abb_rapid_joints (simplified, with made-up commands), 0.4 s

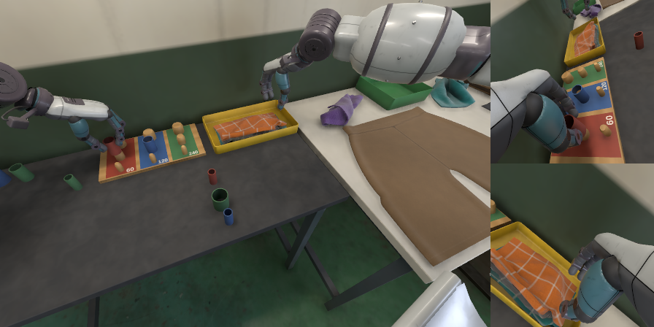R joints 113 80 -85 110 66 -57 37, 718 -461 128, 0 0 -100, 100 0 0, 52, tips 21 22 153, 30 94 154, 6 94 154. L joints 108 36 -78 81 102 -61 -40, 831 59 91, 1 -3 -100, -20 98 -3, 24, tips 21 -35 153, 30 -78 155, 6 -80 155. Torso joints 382. Head -32 49. Camera 220 -41 529, 56 -35 -75, -52 -85 0
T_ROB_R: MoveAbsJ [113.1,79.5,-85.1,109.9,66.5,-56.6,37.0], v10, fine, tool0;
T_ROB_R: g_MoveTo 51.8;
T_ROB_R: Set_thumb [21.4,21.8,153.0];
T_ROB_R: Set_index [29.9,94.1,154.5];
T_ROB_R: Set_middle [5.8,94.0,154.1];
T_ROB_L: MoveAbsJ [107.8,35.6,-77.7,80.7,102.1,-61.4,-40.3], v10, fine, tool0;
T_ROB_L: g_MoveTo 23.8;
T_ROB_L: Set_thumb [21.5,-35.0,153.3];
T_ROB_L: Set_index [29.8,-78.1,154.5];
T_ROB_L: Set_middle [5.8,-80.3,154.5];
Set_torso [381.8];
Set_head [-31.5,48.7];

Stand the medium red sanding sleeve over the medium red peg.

T_ROB_R: g_MoveTo 52.2;
T_ROB_R: Set_thumb [21.3,22.1,153.0];
T_ROB_R: Set_index [29.9,93.7,154.4];
T_ROB_R: Set_middle [5.9,93.5,154.1];
T_ROB_L: MoveAbsJ [106.7,35.4,-77.6,80.3,101.7,-60.8,-40.9], v40, fine, tool0;
T_ROB_L: g_MoveTo 9.0;
T_ROB_L: Set_thumb [22.3,-45.1,151.1];
T_ROB_L: Set_index [29.5,-72.7,153.0];
T_ROB_L: Set_middle [6.2,-76.4,153.1];
